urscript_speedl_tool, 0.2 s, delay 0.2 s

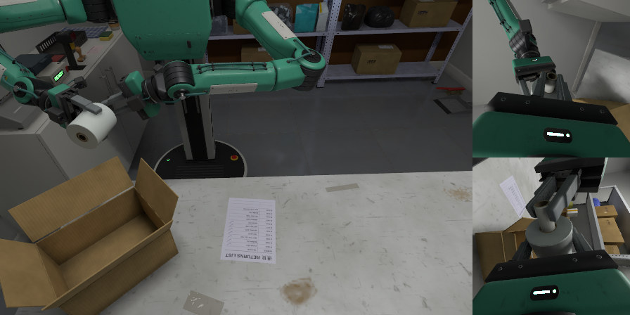R -355 391 549, 89 20 -42, 21 -98 -4, 75. L -348 388 612, -94 33 -5, 34 94 -4, 22. Camera 698, -2 69 73, 100 3 0

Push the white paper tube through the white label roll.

speedl(in_tool([-0.020, -0.004, 0.005, 0.00, 0.00, 0.00]), a=5) # right
rq_move(105) # right
speedl(in_tool([0.017, -0.002, -0.003, 0.00, 0.00, 0.00]), a=5) # left
rq_move(214) # left
